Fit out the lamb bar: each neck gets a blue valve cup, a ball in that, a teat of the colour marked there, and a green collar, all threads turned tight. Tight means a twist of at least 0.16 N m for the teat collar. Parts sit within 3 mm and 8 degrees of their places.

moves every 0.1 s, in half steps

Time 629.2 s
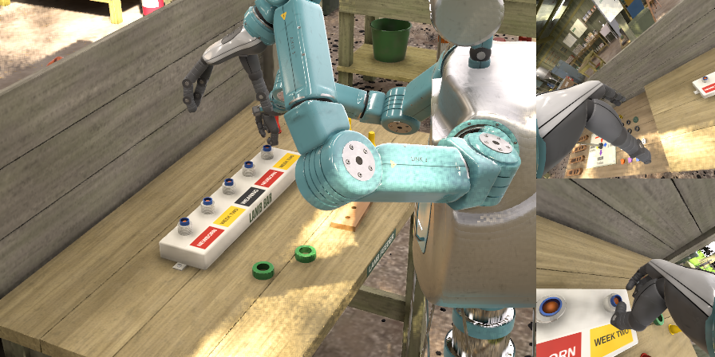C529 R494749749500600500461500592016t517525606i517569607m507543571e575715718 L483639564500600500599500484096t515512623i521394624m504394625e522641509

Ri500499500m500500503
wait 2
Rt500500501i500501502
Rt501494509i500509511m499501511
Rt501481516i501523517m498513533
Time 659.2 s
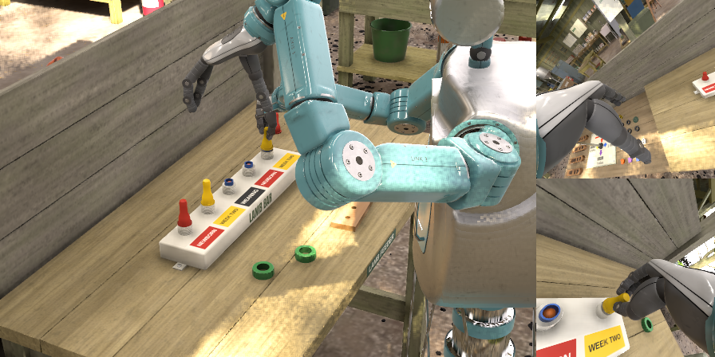C529 R494741747493598518462481590013t515531624i524558625m507560625e578716719 L483639564500600500599500484096t515512623i521394624m504394625e522641509

R495508513474500489500
R496510509478500491500
R498506504486500496500
hold
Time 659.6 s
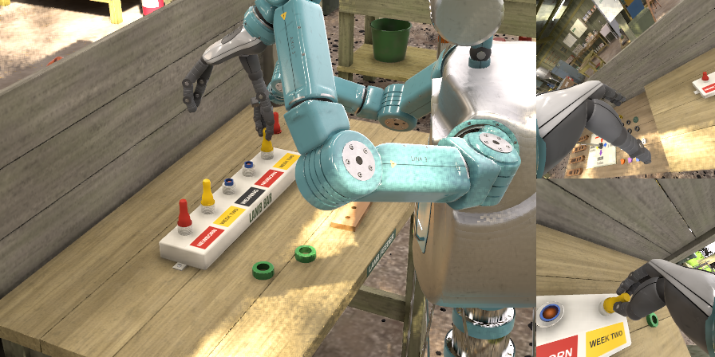C529 R493743749500600501461499592013t515531624i524558625m507560625e574713719 L483639564500600500599500484096t515512623i521394624m504394625e522641509

hold
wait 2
R500502500
hold
R502502501
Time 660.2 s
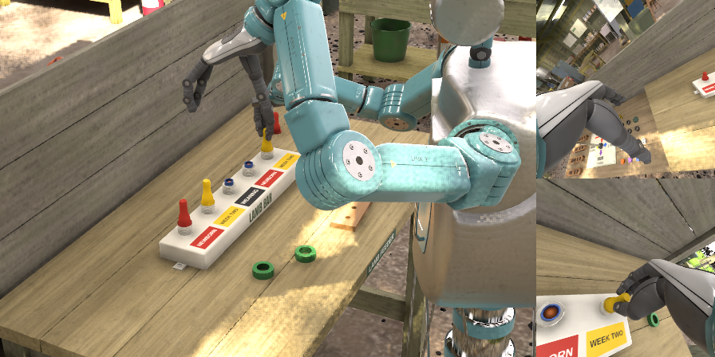C529 R493743749499600500461500592013t515531624i524558625m507560625e574713719 L483639564500600500599500484096t515512623i521394624m504394625e522641509

hold
R500502500
hold
hold
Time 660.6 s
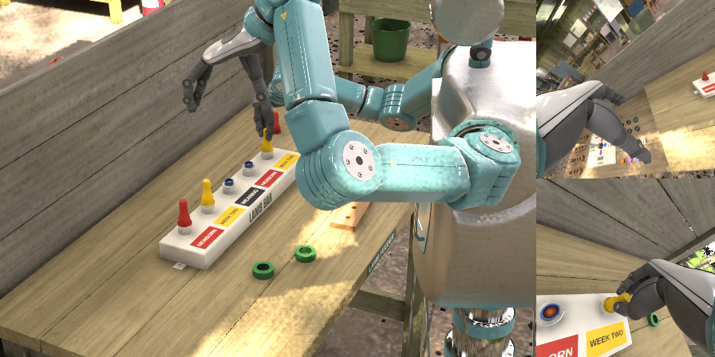C529 R493743749499600500461500592013t515531624i524558625m507560625e574713719 L483639564500600500599500484096t515512623i521394624m504394625e522641509

hold
Rt500499500i500501500m500501500
R500502500t500498500i500502500m500502500
Rt500497500i500503500m500503500
Rt500497500i500504500m500504500
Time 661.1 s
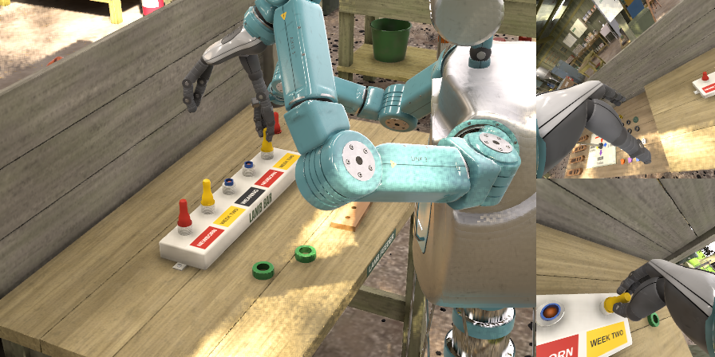C529 R493744749499600500461500592018t515529624i524561625m507562625e574713719 L483639564500600500599500484096t515512623i521394624m504394625e522641509

Rt500496500i500508500m500506500
Rt500498500
hold
hold
R500498500m500501500
